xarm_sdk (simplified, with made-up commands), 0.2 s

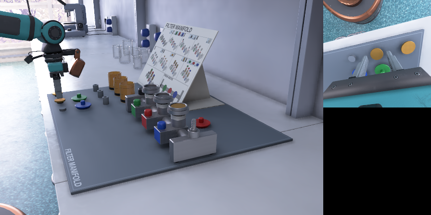R 455 139 47, 0 0 -100, -2 100 0, 54. Base. Camera 410 -1029 391, 34 87 -35, 93 -37 -2
arm.set_servo_cartesian([454.7, 139.4, 47.2, 180.0, 0.1, -178.8])
arm.set_gripper_position(416)
base.move(0.0, 0.0, 0.0)

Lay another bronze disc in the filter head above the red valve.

arm.set_servo_cartesian([454.6, 138.6, 35.7, 179.9, 0.1, -178.8])
